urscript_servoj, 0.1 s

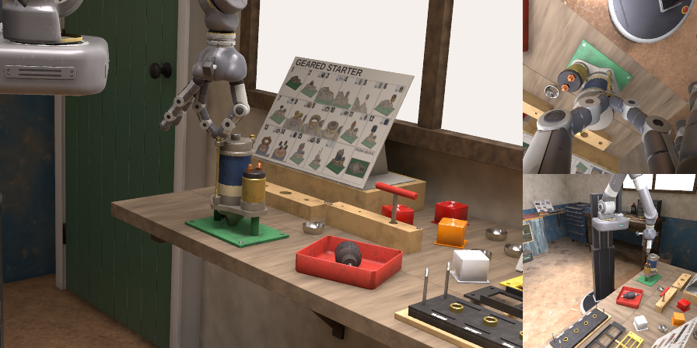R joints -18 29 18 129 -28 28 -109, 397 233 1036, 1 0 -100, -91 42 0, 0, tips 0 -13 176, 30 111 168, 0 7 178, -30 111 167. Torso joints 947. Base. Camera 200 -1597 1382, 15 96 -23, 99 -15 5
servoj([-0.3202, 0.5037, 0.3135, 2.2497, -0.4923, 0.4951, -1.9046])
rq_move(255)
set_thumb([0.000, -0.013, 0.176])
set_index([0.030, 0.111, 0.168])
set_middle([0.000, 0.007, 0.178])
set_ring([-0.030, 0.111, 0.167])
set_torso([0.947])
set_base([0.000, 0.000, 0.0000])

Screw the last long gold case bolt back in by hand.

servoj([-0.2227, 0.5196, 0.4161, 2.2517, -0.6086, 0.5168, -2.2897])
set_thumb([0.000, -0.010, 0.175])
set_index([0.030, 0.110, 0.168])
set_middle([0.000, 0.004, 0.176])
set_ring([-0.030, 0.110, 0.168])
set_base([0.000, 0.000, 0.0001])
